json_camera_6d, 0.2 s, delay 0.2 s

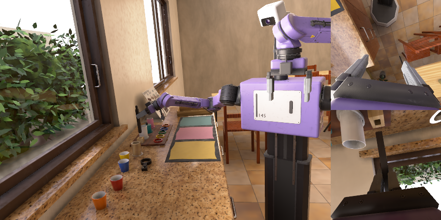R -168 36 1460, -84 47 26, -15 26 -96, 17. L 398 -42 741, 10 97 23, 77 7 -63, 94. Base. Camera 543, -10 -97 -23
{"right": {"position": [-0.168, 0.036, 1.460], "rotation": [0.519, 0.843, 0.145, -0.149, 0.255, -0.955], "gripper": 0.017}, "left": {"position": [0.398, -0.042, 0.741], "rotation": [0.627, -0.239, 0.741, 0.772, 0.066, -0.632], "gripper": 0.094}, "base": [0.000, 0.000, 0.000]}

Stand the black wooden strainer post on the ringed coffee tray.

{"right": {"position": [-0.167, 0.059, 1.468], "rotation": [0.514, 0.848, 0.132, -0.160, 0.246, -0.956], "gripper": 0.000}, "left": {"position": [0.398, -0.042, 0.740], "rotation": [0.627, -0.240, 0.741, 0.772, 0.065, -0.632], "gripper": 0.094}, "base": [0.000, 0.000, 0.000]}
